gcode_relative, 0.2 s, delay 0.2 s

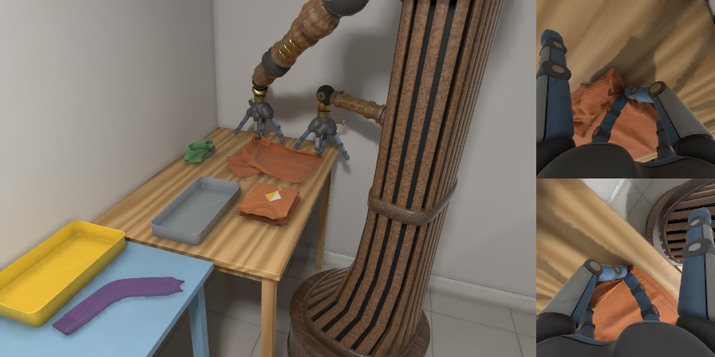R 413 -257 830, 1 1 -100, -26 97 0, 0, tips 0 -10 174, 129 0 171, 0 8 173, -125 0 173. L 715 -172 859, 1 0 -100, 35 -94 0, 1, tips 0 11 176, 129 0 171, -1 -9 174, -116 0 177. Base. Camera -452 1206 1580, 55 -69 -47, -77 -63 2

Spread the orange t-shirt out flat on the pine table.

T1 G91 G1 X-1.1 Y2.1 Z1.0
T2 G91 G1 X-4.8 Y12.2 Z4.2 A0.1 B-0.1 C1.4 S0.0
